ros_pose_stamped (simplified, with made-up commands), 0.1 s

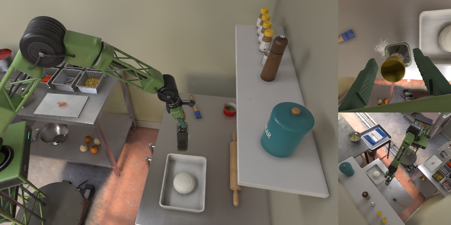R 995 -137 253, 30 -4 -95, -25 -97 -4, 65. Camera 743 -812 1141, 17 63 -75, 95 -30 -4
pose: {position: {x: 0.9954, y: -0.1368, z: 0.2534}, orientation: {x: 0.980, y: -0.130, z: 0.153, w: 0.002}}
gripper: {position: 0.0652}

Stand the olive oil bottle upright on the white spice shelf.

pose: {position: {x: 0.9968, y: -0.1366, z: 0.2457}, orientation: {x: 0.967, y: -0.110, z: 0.230, w: 0.008}}
